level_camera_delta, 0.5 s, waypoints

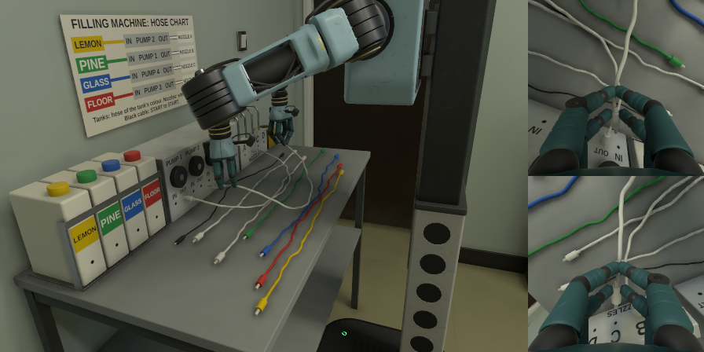R 50 400 1361, 4 100 -4, -76 0 -65, 0, tips 19 -1 130, 19 8 131, -19 12 130, -19 -11 130. L -121 400 971, 6 100 0, 3 0 -100, 0, tips 19 4 131, 19 -6 132, -19 -12 131, -19 11 130. Base. Camera 501, -2 37 93, 100 5 0

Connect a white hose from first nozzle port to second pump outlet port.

R434533475500452500501t499531476i500455459m500456464r500543463 L477533575500547501500t500467474i500545456m500544462r500457463
